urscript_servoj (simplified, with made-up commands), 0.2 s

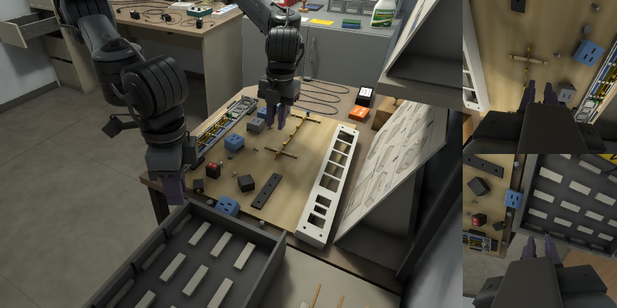R joints -15 -10 29 110 -22 -93 -39, 303 -362 134, 0 0 -100, 50 -87 0, 21. L joints 1 3 -35 85 -34 -84 -21, 332 13 78, 0 -1 -100, -100 0 0, 21. Torso joints 647. Base. Camera 594 -638 531, -41 66 -63, 86 51 -3
right: servoj([-0.2561, -0.1663, 0.5112, 1.9211, -0.3789, -1.6213, -0.6809])
right: rq_move(198)
left: servoj([0.0248, 0.0490, -0.6096, 1.4880, -0.6004, -1.4593, -0.3628])
left: rq_move(199)
set_torso([0.647])
set_base([0.000, 0.000, 0.0000])

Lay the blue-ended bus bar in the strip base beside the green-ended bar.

left: servoj([0.0758, 0.0457, -0.5564, 1.4154, -0.6183, -1.4272, -0.4016])
set_base([0.000, 0.000, 0.0001])
